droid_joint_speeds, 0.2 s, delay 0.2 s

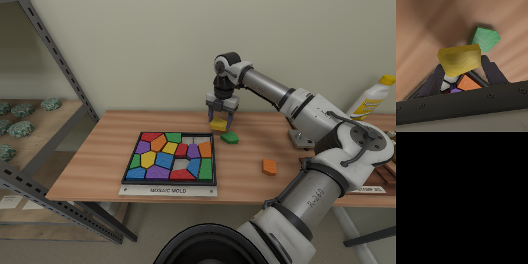R joints 49 100 -81 100 -75 99 -106, 726 19 85, -7 1 -100, -37 -93 2, 68. Torso joints 611. Base. Camera 249 15 502, 69 13 -71, 19 -98 0

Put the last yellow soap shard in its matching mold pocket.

[-0.14, -0.05, -0.01, 0.20, 0.03, 0.02, -0.67, 0.41, 0.003, 0.000, 0.000, 0.00]
